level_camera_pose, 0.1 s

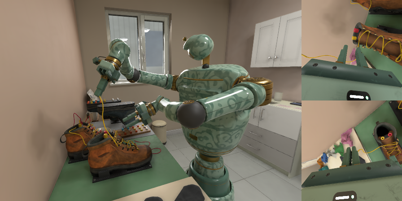R -212 89 540, -39 83 -40, -2 43 90, 4. L -131 260 652, -88 37 -29, 35 93 12, 26. Base. Camera 1280, -1 22 97, 100 3 0
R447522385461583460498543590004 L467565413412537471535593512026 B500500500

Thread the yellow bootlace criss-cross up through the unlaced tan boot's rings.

R446530388469588464523544587000
